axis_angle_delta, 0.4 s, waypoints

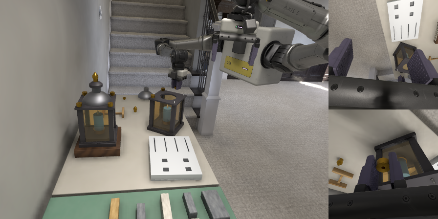R 369 -153 199, 0 0 -100, -46 89 -1, 21. L 498 382 483, 0 0 -100, 77 -64 0, 94. Base. Camera 950 861 603, -41 -80 -43, -90 42 7

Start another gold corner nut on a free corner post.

right position: 1.5 9.0 4.7; rotation: 0.00 0.01 1.00 37.9; gripper: 1.2
left position: 0.0 0.0 0.0
base: 0.0 0.0 0.0
